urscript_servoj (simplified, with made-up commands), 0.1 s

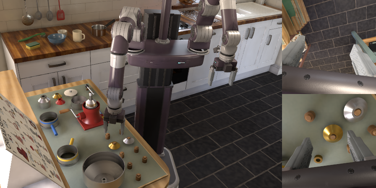R joints 18 46 39 79 -1 16 -3, 428 -309 100, 0 0 -100, 25 97 0, 72. L joints 2 13 14 112 0 41 -1, 406 198 363, 0 0 -100, 0 100 0, 94. Torso joints 924. Base. Camera 1521 -371 1012, -84 14 -53, 12 99 6
right: servoj([0.3162, 0.8086, 0.6819, 1.3714, -0.0112, 0.2766, -0.0532])
right: rq_move(59)
left: servoj([0.0263, 0.2246, 0.2466, 1.9516, -0.0011, 0.7178, -0.0254])
left: rq_move(0)
set_torso([0.924])
set_base([0.000, 0.000, 0.0000])

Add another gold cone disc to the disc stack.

right: servoj([0.2977, 0.8467, 0.6690, 1.3340, 0.0122, 0.2840, -0.0482])
left: servoj([0.0264, 0.2234, 0.2467, 1.9530, -0.0005, 0.7182, -0.0259])
set_base([0.000, 0.000, -0.0001])
